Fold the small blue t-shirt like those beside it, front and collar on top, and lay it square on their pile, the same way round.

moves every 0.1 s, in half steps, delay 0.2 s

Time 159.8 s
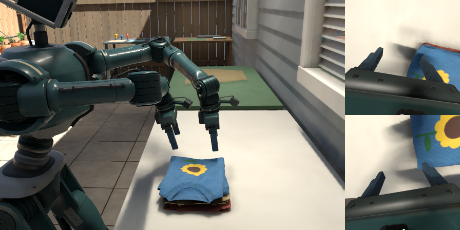C517 R500620550524596515492517402090e481552469 L536620548514598516492517402090e487544597

R499464484 L499464484
R499466484 L499466486
R499478490 L501478490
hold
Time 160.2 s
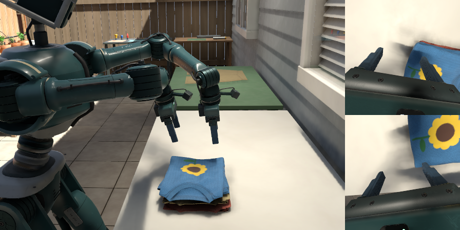C517 R500612547525596515492517402090e481547465 L535612544514598516492517402090e487540596

L500500500
hold
R498498498 L500498500500500500503
R493484487500498504500 L502492494
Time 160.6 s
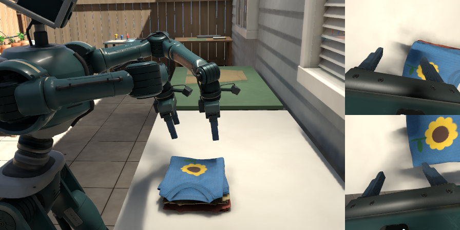C517 R500610547524596515492517402090e481547464 L535610544514598516492517402090e487540595

R485470477498498506504 L505484488498500500500
R482466471496500506500 L503478484496502498500
R482468471496500504505 L503478486494502498503
R482470469496500504500 L505478486494500498500
